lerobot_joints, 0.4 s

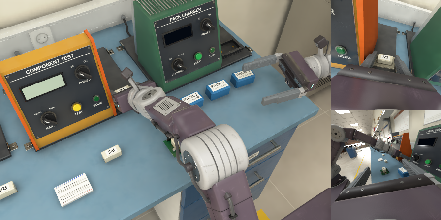R joints 32 29 107 75 99 40, 440 -128 151, 25 97 -7, 97 -25 4, 110. L joints -4 34 90 107 -3 75, 689 154 45, 82 0 -58, -1 -100 0, 61. Torso joints 427. Camera 48 388 793, 53 -32 -78, -51 -86 0
{"right_j1.pos": 31.5, "right_j2.pos": 29.2, "right_j3.pos": 106.7, "right_j4.pos": 74.8, "right_j5.pos": 98.8, "right_j6.pos": 40.2, "right_grip.pos": 100, "left_j1.pos": -4.3, "left_j2.pos": 34.5, "left_j3.pos": 89.8, "left_j4.pos": 106.8, "left_j5.pos": -3.4, "left_j6.pos": 75.5, "left_grip.pos": 55, "t1.pos": 427.2}

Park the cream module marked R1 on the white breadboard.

{"right_j1.pos": 31.5, "right_j2.pos": 29.2, "right_j3.pos": 106.6, "right_j4.pos": 74.8, "right_j5.pos": 98.8, "right_j6.pos": 40.2, "right_grip.pos": 100, "left_j1.pos": -4.3, "left_j2.pos": 34.6, "left_j3.pos": 89.6, "left_j4.pos": 108.6, "left_j5.pos": -3.5, "left_j6.pos": 73.6, "left_grip.pos": 19, "t1.pos": 427.2}
